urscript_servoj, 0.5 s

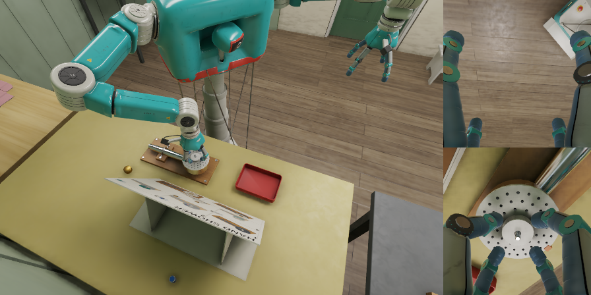R joints 72 63 -89 119 78 -69 -51, 377 -251 88, 1 -1 -100, -55 83 -1, 44, tips 0 -29 123, 28 0 123, 0 29 123, -29 0 123. L joints 76 70 -52 96 -83 106 -47, 467 345 326, 0 0 -100, 0 -100 0, 126, tips 0 73 123, 73 0 123, 0 -73 123, -73 0 123. Torso joints 539. Base. Camera 860 -362 792, -54 24 -81, 44 90 -2
servoj([1.2609, 1.1060, -1.5556, 2.0762, 1.3574, -1.2076, -0.8917]) # right
rq_move(165) # right
set_thumb([0.000, -0.029, 0.123]) # right
set_index([0.028, 0.000, 0.123]) # right
set_middle([0.000, 0.029, 0.123]) # right
set_ring([-0.029, 0.000, 0.123]) # right
servoj([1.3209, 1.2237, -0.9004, 1.6670, -1.4483, 1.8485, -0.8173]) # left
rq_move(0) # left
set_thumb([0.000, 0.073, 0.123]) # left
set_index([0.073, 0.000, 0.123]) # left
set_middle([0.000, -0.073, 0.123]) # left
set_ring([-0.073, 0.000, 0.123]) # left
set_torso([0.539])
set_base([0.000, 0.000, 0.0000])

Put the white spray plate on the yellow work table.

servoj([1.2416, 1.0945, -1.5640, 2.0628, 1.3330, -1.1940, -0.8901]) # right
rq_move(220) # right
set_thumb([0.000, -0.018, 0.123]) # right
set_index([0.019, 0.000, 0.123]) # right
set_middle([0.000, 0.020, 0.123]) # right
set_ring([-0.020, 0.000, 0.123]) # right
set_base([0.000, 0.000, 0.0001])
